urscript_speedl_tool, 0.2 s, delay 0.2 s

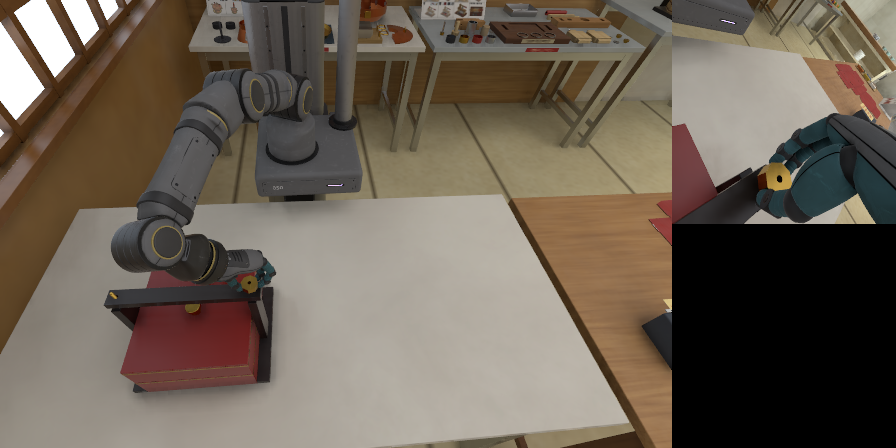R -133 530 300, -5 100 0, 90 4 44, 22, tips 13 21 104, 20 55 105, 5 56 105. Base. Camera 754, 3 77 64, 100 -4 0

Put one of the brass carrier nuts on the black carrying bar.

speedl(in_tool([0.003, 0.002, -0.002, 0.00, 0.00, 0.00]), a=5)
rq_move(233)
set_thumb([0.000, 0.011, -0.005])
set_index([0.000, 0.000, 0.000])
set_middle([-0.003, -0.008, -0.001])
set_base([0.000, 0.000, 0.00])
